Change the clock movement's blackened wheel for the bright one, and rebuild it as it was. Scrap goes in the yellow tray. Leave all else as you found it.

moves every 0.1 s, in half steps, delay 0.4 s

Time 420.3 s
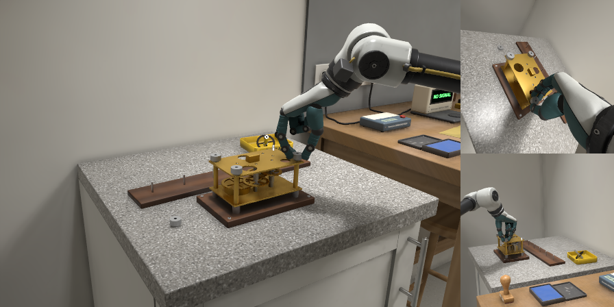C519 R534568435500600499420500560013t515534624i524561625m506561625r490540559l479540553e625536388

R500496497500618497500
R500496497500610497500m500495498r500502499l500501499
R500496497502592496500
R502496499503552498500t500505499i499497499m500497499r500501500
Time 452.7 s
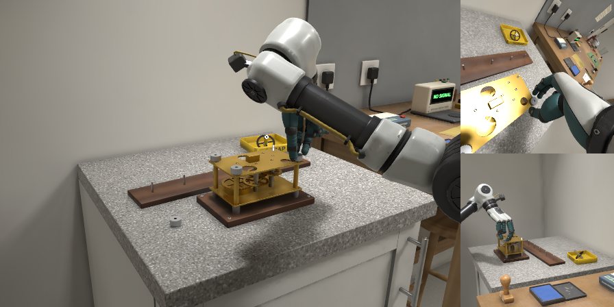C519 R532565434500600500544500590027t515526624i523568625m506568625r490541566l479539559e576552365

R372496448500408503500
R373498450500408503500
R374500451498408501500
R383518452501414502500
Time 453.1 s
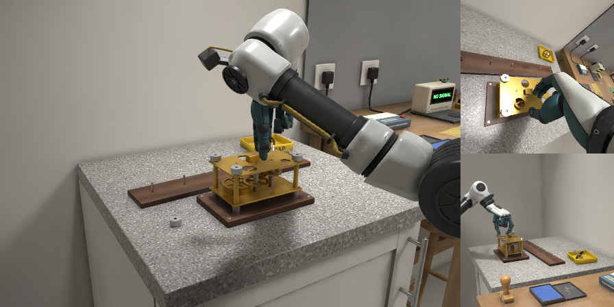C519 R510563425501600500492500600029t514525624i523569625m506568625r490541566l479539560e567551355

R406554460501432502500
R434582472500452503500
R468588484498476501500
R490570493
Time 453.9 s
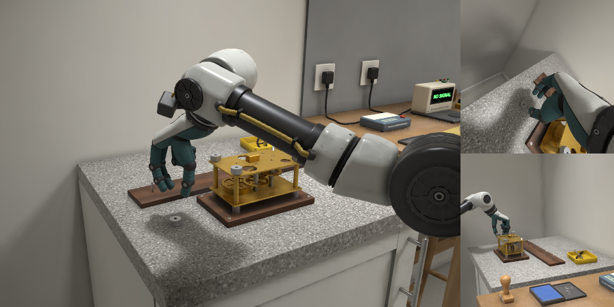C519 R478580413501600500422501563029t514525624i523569625m506569625r490541566l479539560e558548351

R499518496501498502500
R500538493t501506500i500496500m500495500
R501548492
R500540493m500495500
R499524496t500504500i500496500m500495500
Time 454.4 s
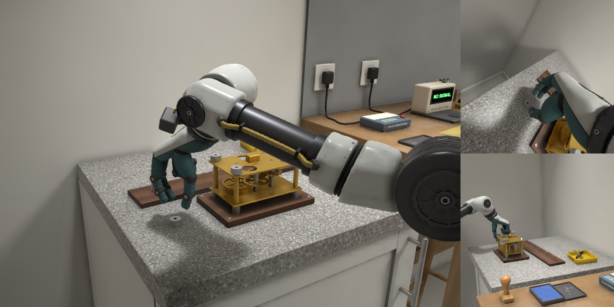C519 R478581413500600500423501563029t514525624i523569625m506569625r490541566l479539560e559549350

Rt500504500m500495500
Rt500504500i500496500m500495500
Rt500500499i500496500m500501500
Rt500503499i500501500m500499499
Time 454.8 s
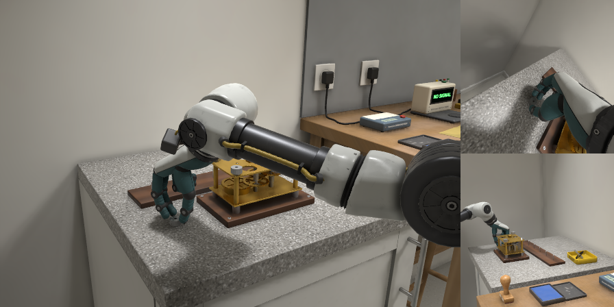C519 R478590412500600500422500563019t515531624i523565625m506563625r490541566l479539560e560550349

Rt500507498i500499499m500496498r500500498l500501499
Rt500508498r500500497l501500497
Ri500497499l501500497
Rr500500497l501500497
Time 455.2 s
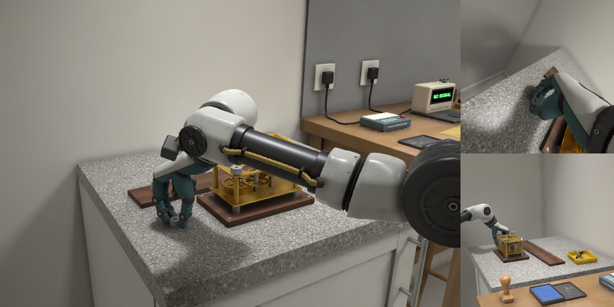C519 R477591412500600500422500563015t515531625i524561625m506561626r490541566l479539560e560550349

Rr500500497l500500497
Rr500500497
R500484497t501507498r500500497l500501498
R500460497
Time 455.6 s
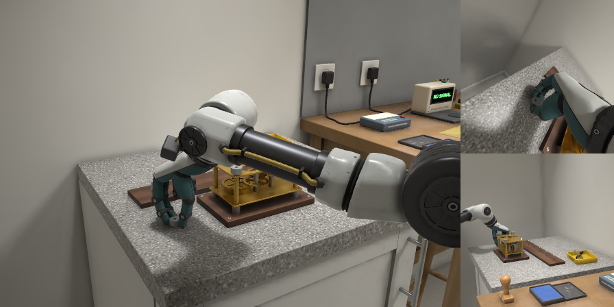C519 R478591412500600500422500563014t515533624i524562625m507560625r490541563l479539557e560550349

R500430497
R500410497r500501498l500501499
R506400501500496500500
R513400508500486500500
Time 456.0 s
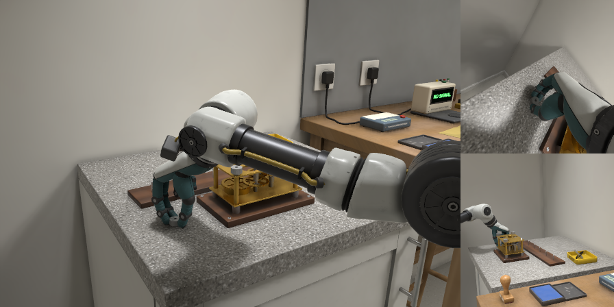C519 R478590412500600500422500563014t515533624i524562625m507561625r490541560l479540554e560549349

R523416518500476500500
R532440526500468500500
R538464531500462500500
R541480532500458500500
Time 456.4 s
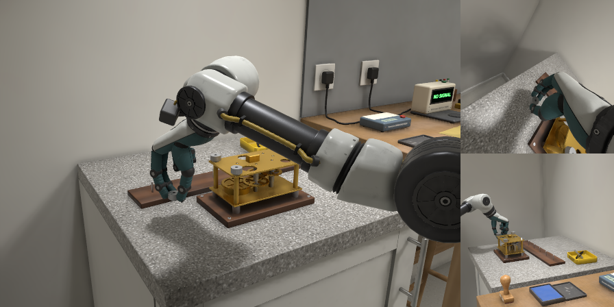C519 R478573412500600500421500562014t516533624i524562625m507561625r490541558l478541553e557548352

R540488530500458500500
R540494530500458500500
R540496530500460500500
R543496531500458500500
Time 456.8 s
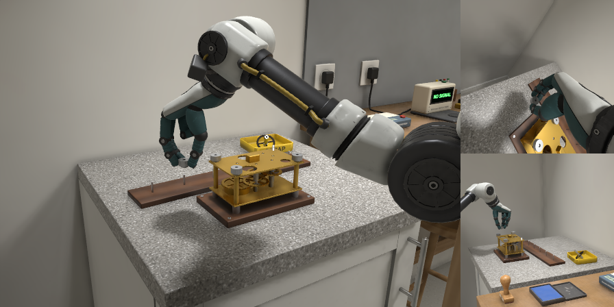C519 R484563418499600500410499543014t516533624i524562625m507561625r490541558l478541553e563547363

R541496529500458500500
R540496530500460500500
R538496531498460501500
R541496532498460501500
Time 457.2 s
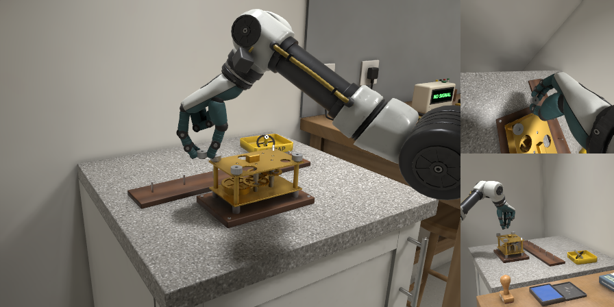C519 R491563424500600500401500517014t516533624i524562625m507561625r490541558l478541553e572544376

R541496532500458500500
R540496530500460500500
R540496530500458500500
R540496530500458500500
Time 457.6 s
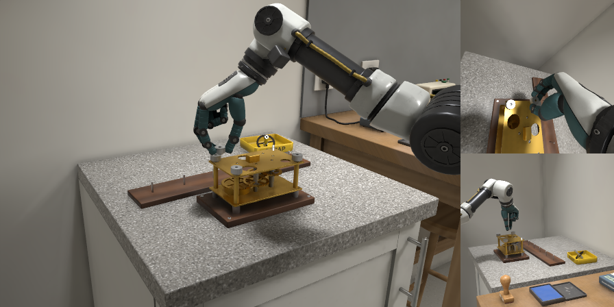C519 R499563431500600500401500489014t516533624i524562625m507561625r490541558l478541553e579539387

R540496530500458500500
R540496530500460500500
R540494530500460500500
R540496530500460500500
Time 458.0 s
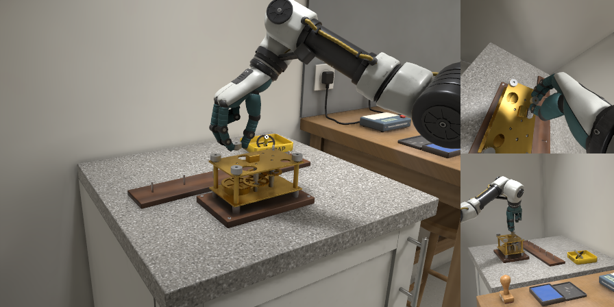C519 R507563437500600500407500463014t516533624i524562625m507561625r490541558l478541553e581532394

R541496532500458500500
R541496532502458499500
R537494527502460499500
R534494522502464499500
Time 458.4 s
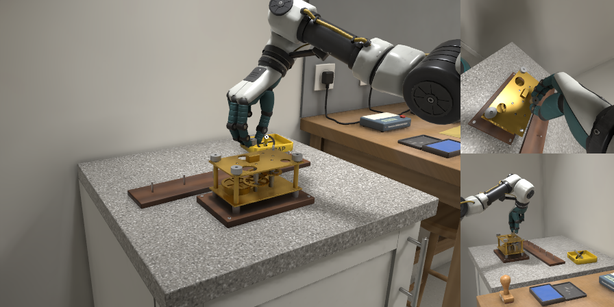C519 R514563444500600500420499440014t516533624i524562625m507561625r490541558l478541553e578525399

R525494514500474500500
hold
R506496498
hold
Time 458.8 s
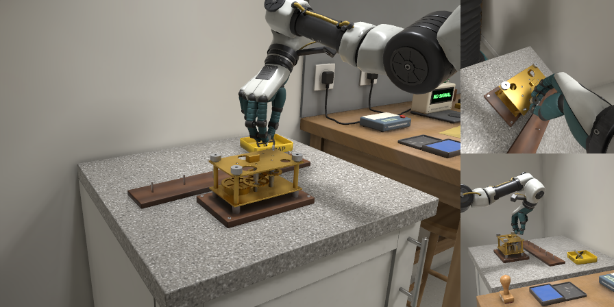C519 R521563450500600499439499421014t516533624i524562625m507561625r490541558l478541553e569513402

hold
R502504493502500499500
R502512493
R504518492i499496499m499495498r499501499l500500499
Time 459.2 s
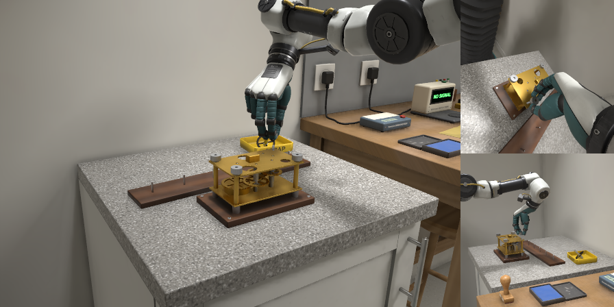C519 R523563452500600499446499416014t516533624i524562625m507561625r490541558l478541553e566507403

R504514495503500500500
R504506495
hold
R504498495500500500500
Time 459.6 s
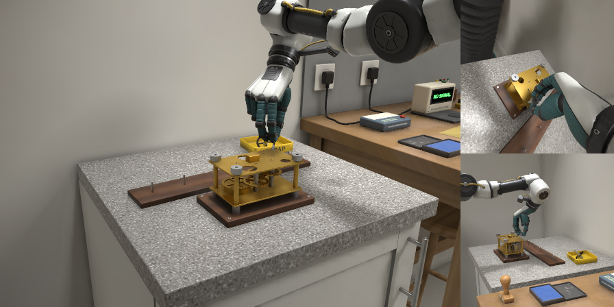C519 R524565452500600500446500416014t516533624i524562625m507561625r490542558l478541553e565507403

Rt500504499i499498499m500497499r500500501l501500501
hold
R502494493i499497499r500500502l501500502
R502494493
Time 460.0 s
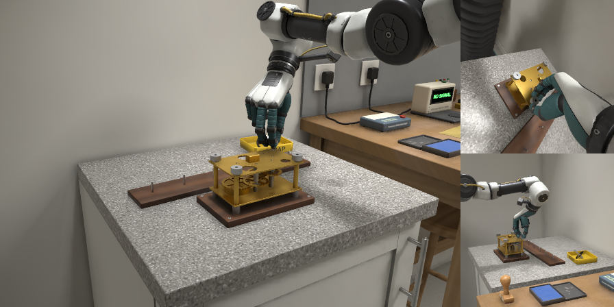C519 R524567452500600501446501416013t516533624i524562625m506560625r490542557l478541552e565508403

hold
hold
hold
Rt499505499
